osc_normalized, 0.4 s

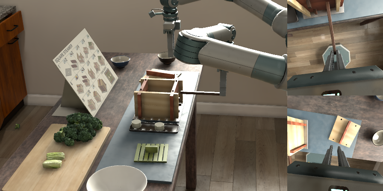R 644 -287 164, 0 0 -100, 0 -100 0, 20. L 388 -31 98, 1 0 -100, 0 -100 0, 10. Base. Camera 303 1793 976, 20 -88 -44, -98 -20 -5

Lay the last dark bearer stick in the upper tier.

[0.000, 0.000, 0.000, 0.000, 0.000, 0.000, 0.69, 0.054, 0.004, -0.005, 0.000, 0.000, 0.000, 1.00, 0.000, 0.000, 0.000]
